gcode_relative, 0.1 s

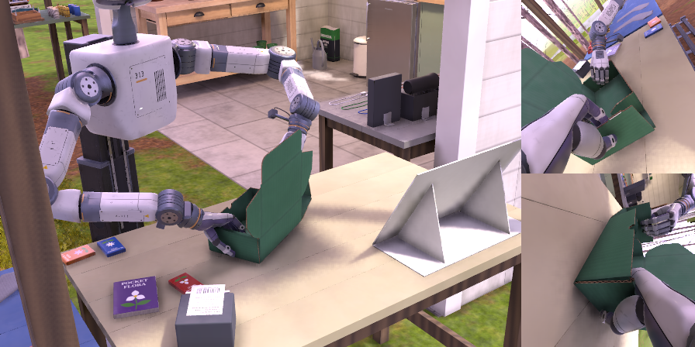R 534 -185 19, 57 5 -82, 6 99 11, 6, tips 13 36 124, 21 55 124, 4 58 124, -13 59 121, -28 60 109. L 516 113 111, 1 -11 -99, -5 99 -11, 0, tips 15 -38 124, 20 -51 124, 4 -53 124, -12 -53 122, -28 -56 110. Base. Camera 1417 -1355 880, -51 76 -40, 84 54 -5

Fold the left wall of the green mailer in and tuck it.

T1 G91 G1 X0.0 Y0.0 Z0.0 A0.0 B0.0 C0.0 S0.0
T2 G91 G1 X0.4 Y-12.9 Z5.6 A2.3 B0.3 C-0.1 S0.0
